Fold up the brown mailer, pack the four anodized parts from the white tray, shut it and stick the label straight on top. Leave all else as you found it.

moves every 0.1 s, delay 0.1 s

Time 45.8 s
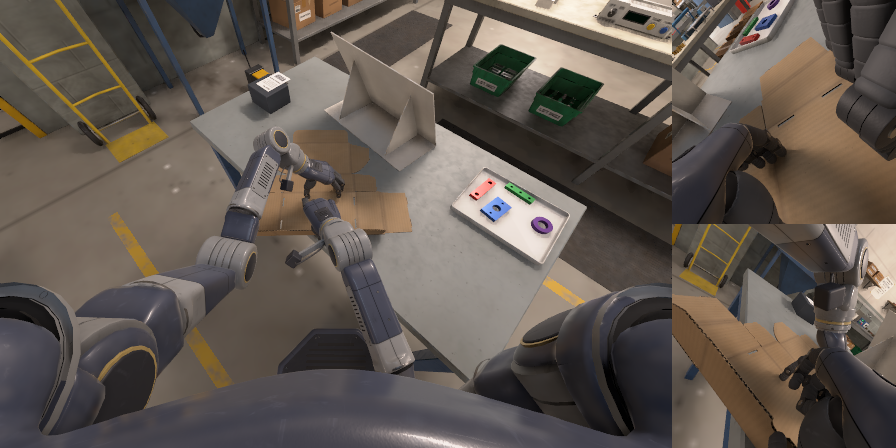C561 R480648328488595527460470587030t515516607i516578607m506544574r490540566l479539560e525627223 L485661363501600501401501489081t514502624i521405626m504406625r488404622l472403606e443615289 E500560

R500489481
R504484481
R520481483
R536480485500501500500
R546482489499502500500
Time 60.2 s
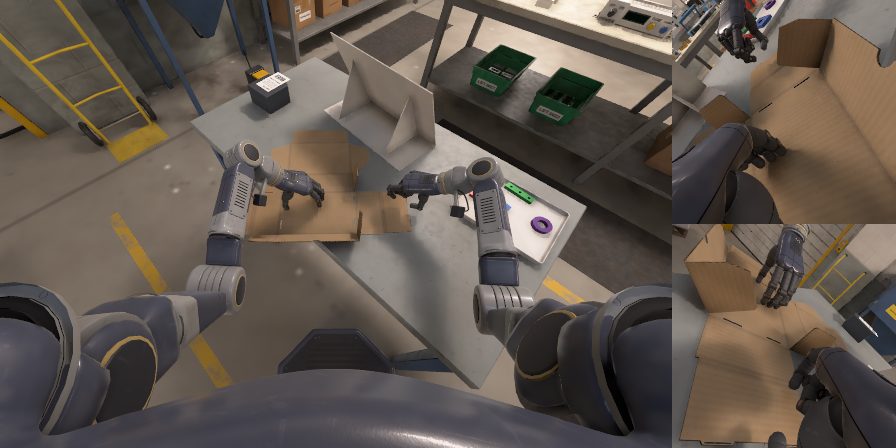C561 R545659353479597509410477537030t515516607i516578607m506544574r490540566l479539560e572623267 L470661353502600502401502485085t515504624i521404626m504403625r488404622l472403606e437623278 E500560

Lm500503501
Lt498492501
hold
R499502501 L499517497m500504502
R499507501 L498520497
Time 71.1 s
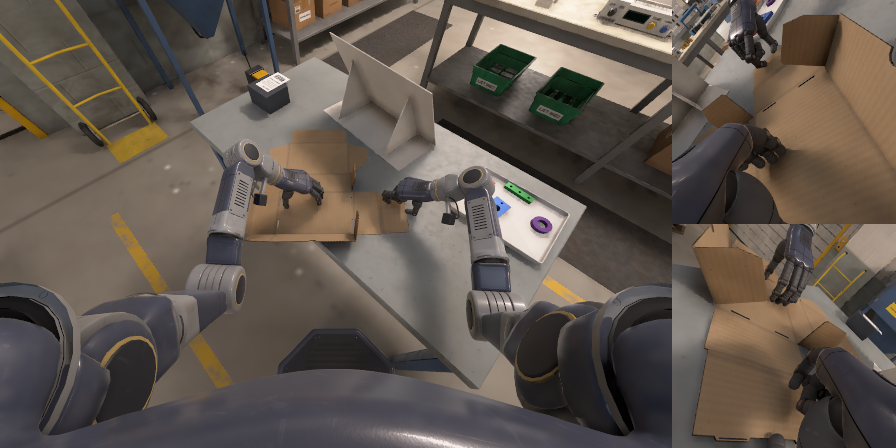C561 R541663352480597509410478538032t515515608i516578607m506544574r490540566l479539560e569625266 L469661355501600504401501484083t515503624i521404625m505406625r488404622l472403606e436623279 E500560

R491499499t505506497 Lt501482501
R491499499
R491499499 Lm500502502
R491499499t503505497 Lm500501502
R491499499 Lm500500502
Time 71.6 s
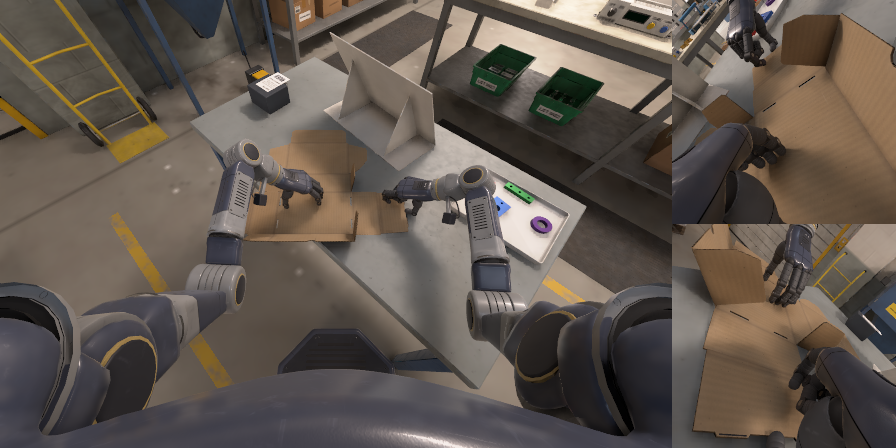C561 R541663352480597510410477538030t517516607i516578607m506544574r490540566l479539560e569625266 L469661355501600504401501484083t515503624i521404625m504407625r488404622l472403606e436622279 E500560

hold
R490500500 Lm500499502
R490499500
Lm499498502
R490499500t502503498
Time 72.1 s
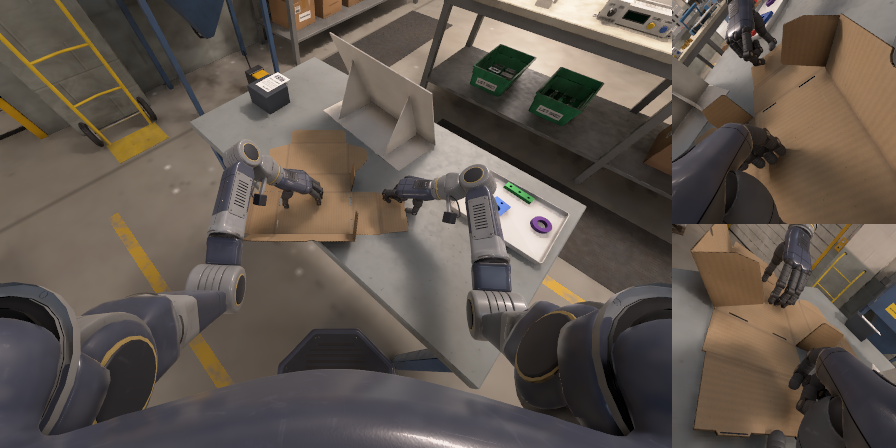C561 R541662352480597510410477538029t517517607i516578607m506544574r490540566l479539560e569625266 L469661355501600504401501484083t515503624i521404625m504406625r488404622l472403606e436623279 E500560

Lm500497502
R490500499
R491500499 Lm500496501
R491500500t502503498
R491500500 Lm500496501
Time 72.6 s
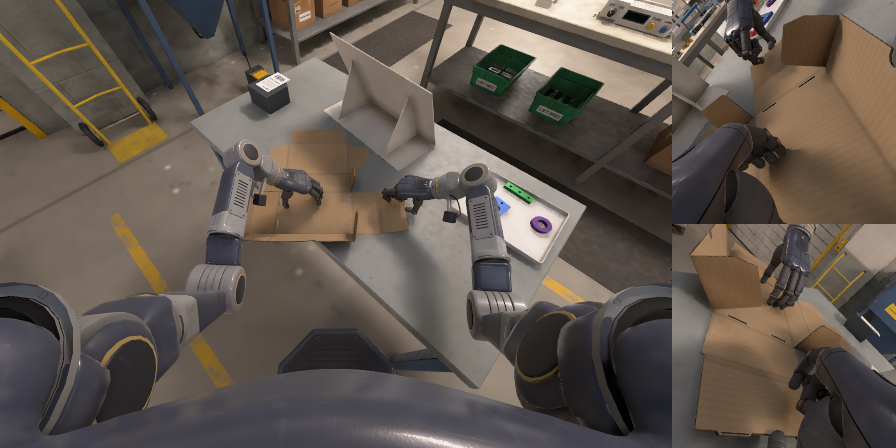C561 R541661352480597510410477538029t516517607i516578607m506544574r490540566l479539560e569625266 L469661355501600504401502484082t515502624i521404625m504406626r488404622l472403606e436623279 E500560

R490499500 Lm500496501
R490499500t502502498 Lm500495501
R491499500
R491500500
R491500500 Lt502484501m500494501
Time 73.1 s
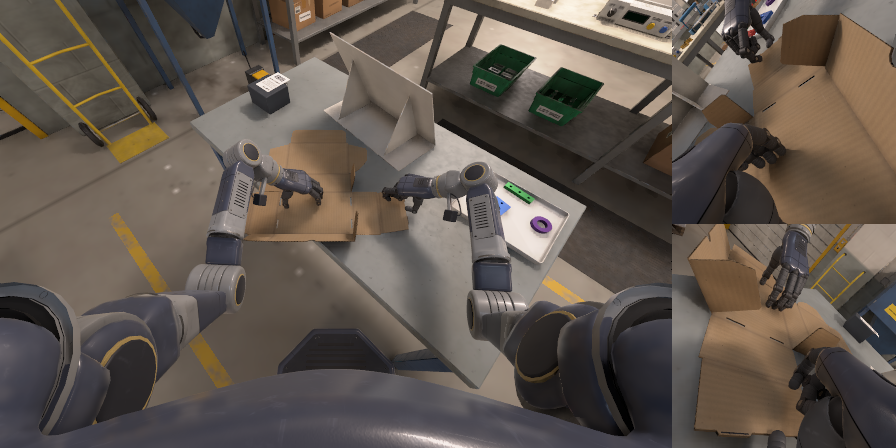C561 R541660352480597510410477538029t516517606i516578607m506544574r490540566l479539560e569625266 L469661355501600504401501484082t514502624i521404625m504405625r488404622l472403606e436623279 E500560

R491500500
R491500500
R491499500t501501499
R490499500 Lt503485502
R491499500 Lm499493502
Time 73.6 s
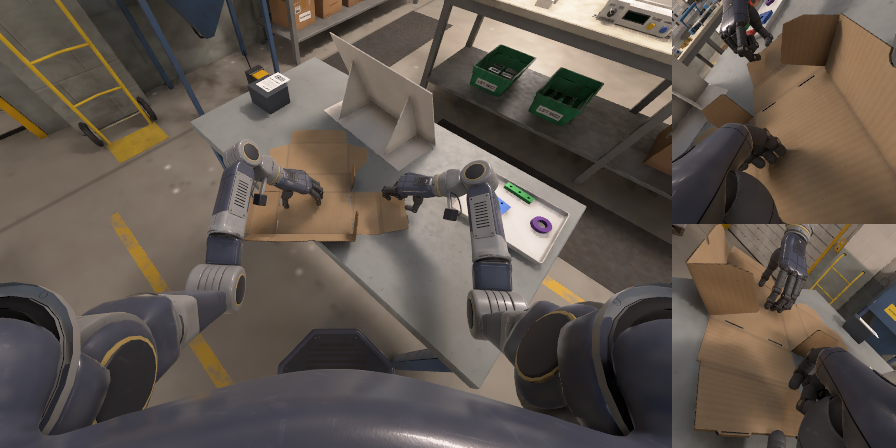C561 R541658352479597509410477538029t516517607i516578607m506544574r490540566l479539560e569625266 L469661355500600504401501484082t514502624i521404625m504405625r488404622l472403606e437623279 E500560

R491499500 Lm499493501
R491498500
R491498500499500500500 L501517496
R491498500 Lt503486501m500492501
R491498500
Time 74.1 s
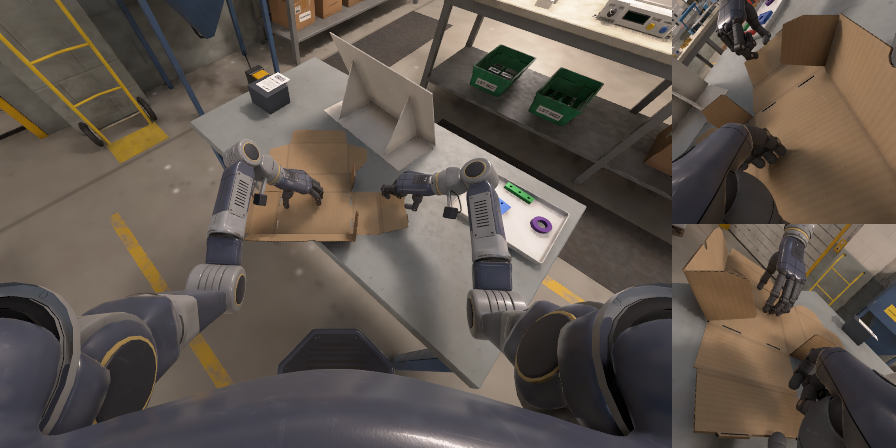C561 R540656352480598509410478538030t516516607i516578607m506544574r490540566l479539560e569624266 L469661355500600504401501484082t514501625i521404625m504405625r488404622l472403606e437623279 E500560

R490497500 Lt503487501
R490496500499500500500 Lm500491501
R490496500 Lt503488501
R490496500499500499500
R486493500e502499501
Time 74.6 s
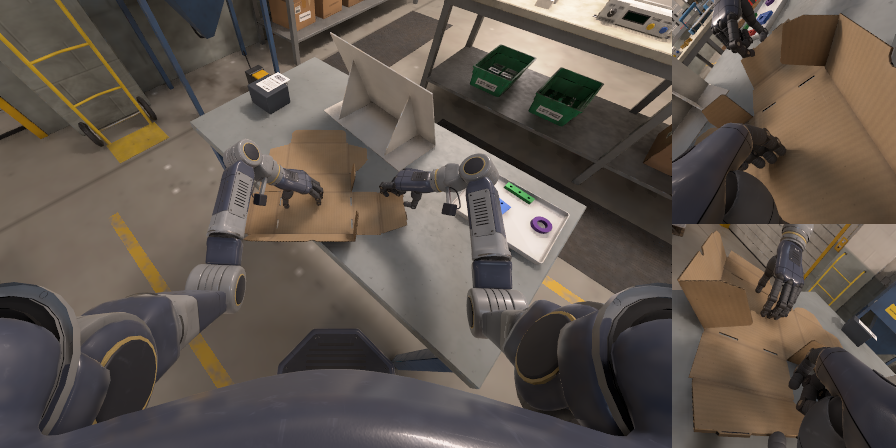C561 R538654352481598509410479539030t516516607i516578607m506544574r490540566l479539560e570624267 L469661355500600504401501484082t515501625i521404625m504405625r488404622l472403606e437623279 E500560

R480488500499499498500t502502499 Lt503489501m499491501
R475487500t502501499 Lm499490500
R472490500499500499500
R471493500 Lt504490501
R471497501
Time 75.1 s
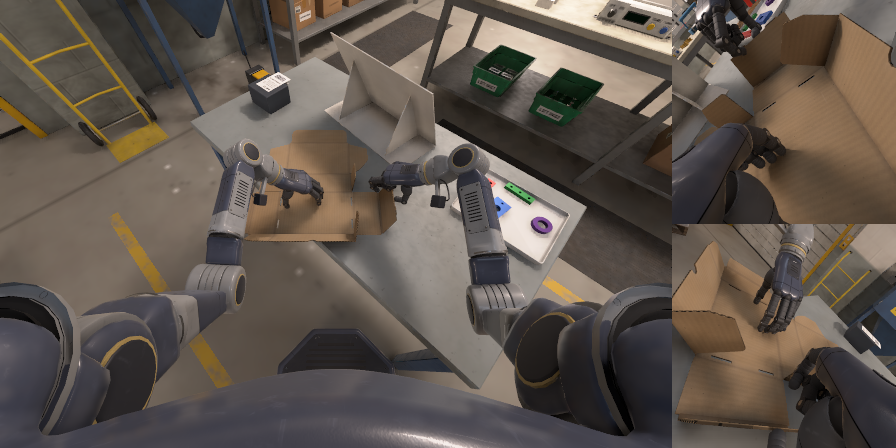C561 R530647352483598507409482538028t517518606i516578607m506544574r490540566l479539560e570623269 L469661355500600503401501484082t515501625i521404625m504404625r488404622l472403606e437623279 E500560

R472501501t500499500 Lt504491501
R473506501500500500500t500498500 Lt504492501
R479507500
R490504500t499499499
Rt499499499 Lt503492501
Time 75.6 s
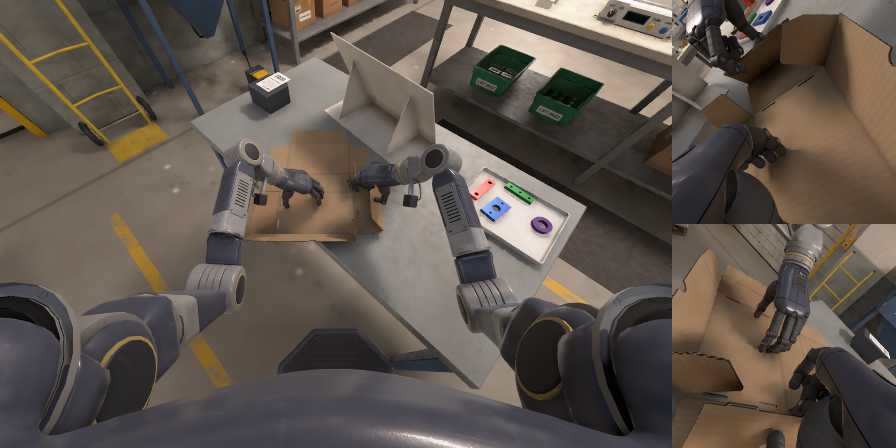C561 R516648352484598507409483538030t517516607i516578607m506544574r490540566l479539560e566624271 L469661355500600503401501485082t515501625i521404625m504404625r488404622l472403606e437622279 E500560

hold
Lt503493501
R499501501
R500502501499500496500t499500500i501495500 Lm500493501
R503503501496500491500
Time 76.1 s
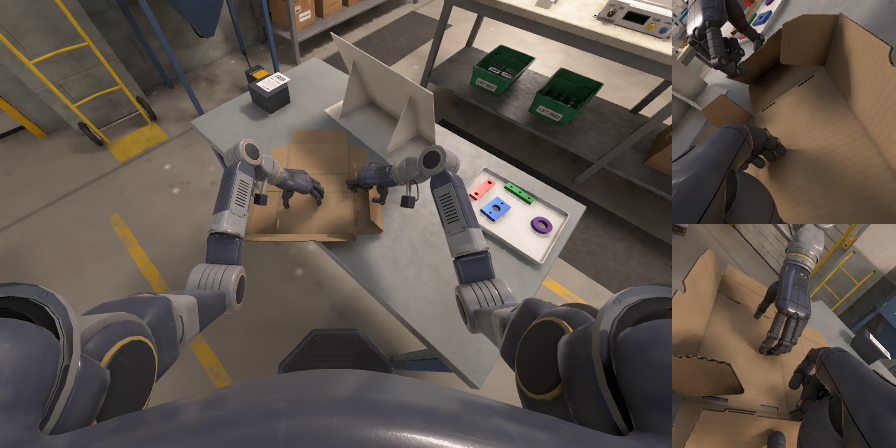C561 R515648352484598507409482538030t516516607i516578607m506544574r490540566l479539560e566624270 L469661355500600503401501485083t515502625i521404625m504403625r488404622l472403606e437622279 E500560

R505503501494500487500i501495500
R506504501494501486500i500495500 Lt503493501
R505504501494500486500i500495500
R505504501494500486500i500495500 Lm499494501
R505504500494500486500t501500500i501495500
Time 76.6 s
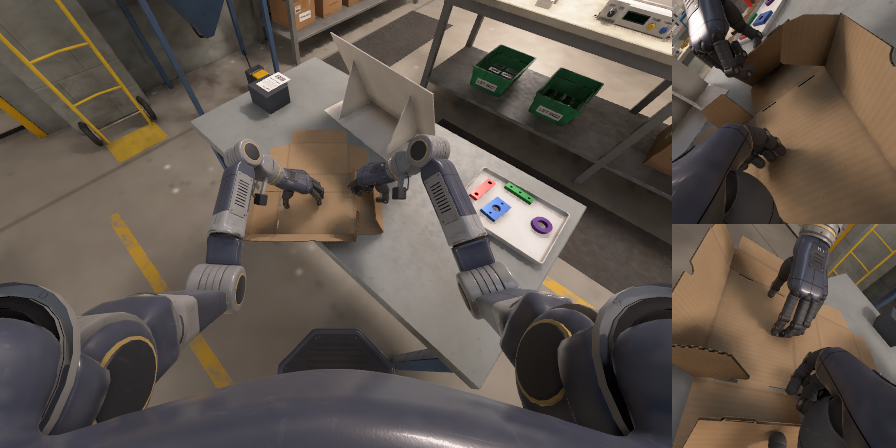C561 R518650351506600497408506539026t515516607i517570607m506544574r490540566l479539560e567620278 L469661355500600503401501484084t515502624i521404625m504403625r488404622l472403606e437622279 E500560

R505504500495500487500i501495500 Lt503493501
R509503500i501495500
R516500500501500503500i500495500
R519499499504500510500i500495500
R515499499506500513500i500495500 Lt503494501m500495501
